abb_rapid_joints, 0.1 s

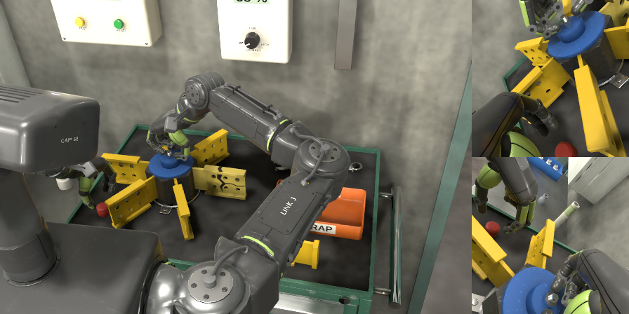R joints 89 25 -80 83 97 -63 -16, 529 2 1065, 1 0 -100, 31 95 0, 12, tips 17 28 106, 17 66 108, 7 43 70, -10 41 62, -22 40 56. L joints 96 54 -98 131 56 -70 70, 433 147 1017, 1 0 -100, -97 24 -1, 42, tips 15 -18 124, 24 -76 125, 6 -75 125, -10 -40 66, -22 -39 59. Torso joints 458. Base. Camera -324 -349 1762, 77 18 -62, 18 -98 -6
T_ROB_R: MoveAbsJ [89.1,25.2,-80.3,83.3,97.1,-63.0,-15.9], vmax, fine, tool0;
T_ROB_R: g_MoveTo 11.7;
T_ROB_R: Set_thumb [17.3,27.9,106.2];
T_ROB_R: Set_index [17.3,66.2,108.1];
T_ROB_R: Set_middle [6.6,42.8,69.9];
T_ROB_R: Set_ring [-10.2,41.5,62.2];
T_ROB_R: Set_little [-21.8,39.9,56.4];
T_ROB_L: MoveAbsJ [96.1,54.4,-98.0,130.6,55.5,-69.8,70.0], vmax, fine, tool0;
T_ROB_L: g_MoveTo 42.3;
T_ROB_L: Set_thumb [15.1,-18.2,124.1];
T_ROB_L: Set_index [23.7,-75.7,124.8];
T_ROB_L: Set_middle [5.9,-75.4,125.0];
T_ROB_L: Set_ring [-9.8,-39.9,66.0];
T_ROB_L: Set_little [-21.7,-39.4,59.2];
Set_torso [458.5];
Set_base [0.0,0.0,0.0];

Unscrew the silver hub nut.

T_ROB_R: MoveAbsJ [93.1,27.0,-86.4,92.4,82.0,-59.1,18.0], vmax, fine, tool0;
T_ROB_R: g_MoveTo 11.5;
T_ROB_R: Set_thumb [17.5,28.0,106.2];
T_ROB_R: Set_index [16.9,66.2,108.1];
T_ROB_R: Set_middle [6.6,43.4,72.3];
T_ROB_R: Set_ring [-10.2,41.6,63.1];
T_ROB_R: Set_little [-21.3,39.6,57.2];
T_ROB_L: MoveAbsJ [95.8,54.3,-98.2,130.5,55.1,-69.6,70.1], vmax, fine, tool0;
T_ROB_L: g_MoveTo 42.2;
T_ROB_L: Set_thumb [15.2,-18.5,124.0];
T_ROB_L: Set_index [23.7,-75.5,124.7];
T_ROB_L: Set_ring [-9.9,-39.8,66.0];
T_ROB_L: Set_little [-21.7,-39.6,59.1];
Set_torso [460.7];
Set_base [0.0,0.1,0.0];
